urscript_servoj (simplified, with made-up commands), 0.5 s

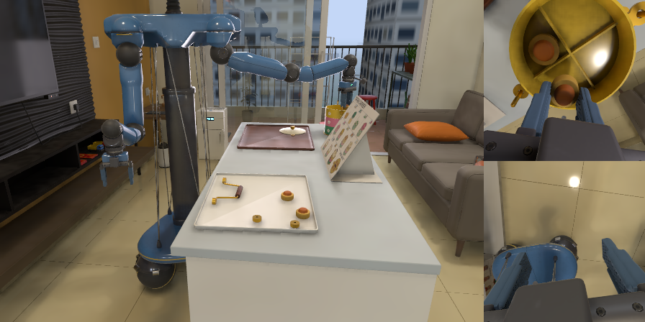R joints 9 4 111 0 -112 -9, 451 -271 788, 5 0 -100, 0 -100 0, 94. L joints 90 67 38 0 -105 118, 86 881 992, 0 0 -100, -47 89 0, 35. Torso joints 607. Base. Camera 1882 -8 1361, -93 16 -34, 18 98 -1
right: servoj([0.1529, 0.0648, 1.9367, 0.0064, -1.9519, -0.1524])
right: rq_move(0)
left: servoj([1.5630, 1.1779, 0.6627, 0.0021, -1.8408, 2.0629])
left: rq_move(160)
set_torso([0.607])
set_base([0.000, 0.000, 0.0000])

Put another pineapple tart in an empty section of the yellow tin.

left: servoj([1.5646, 1.1502, 0.5961, 0.0012, -1.7429, 2.0610])
left: rq_move(164)
set_base([0.000, 0.000, -0.0001])
